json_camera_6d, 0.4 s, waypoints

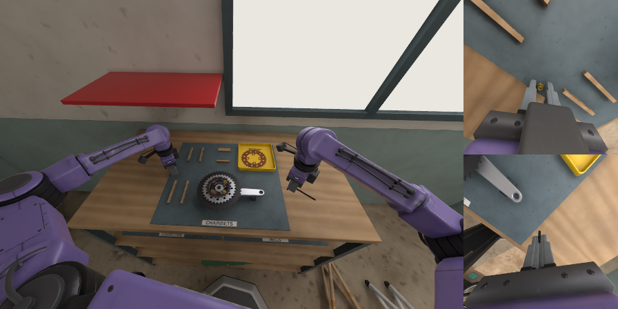R 218 115 550, 0 70 72, 64 -55 54, 4. L -273 75 722, 0 70 71, 45 64 -63, 21. Base. Head 13 46. Camera 599, 0 -70 -72
{"right": {"position": [0.218, 0.115, 0.550], "rotation": [-0.771, -0.456, 0.444, 0.636, -0.555, 0.536], "gripper": 0.004}, "left": {"position": [-0.273, 0.075, 0.722], "rotation": [0.893, -0.324, 0.313, 0.450, 0.635, -0.627], "gripper": 0.021}, "base": [0.000, 0.000, 0.000], "head": [0.220, 0.800]}

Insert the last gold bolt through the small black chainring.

{"right": {"position": [0.217, 0.116, 0.550], "rotation": [-0.763, -0.464, 0.450, 0.646, -0.550, 0.529], "gripper": 0.000}, "left": {"position": [-0.272, 0.075, 0.723], "rotation": [0.893, -0.324, 0.313, 0.451, 0.636, -0.627], "gripper": 0.000}, "base": [-0.001, 0.000, 0.000], "head": [0.218, 0.801]}
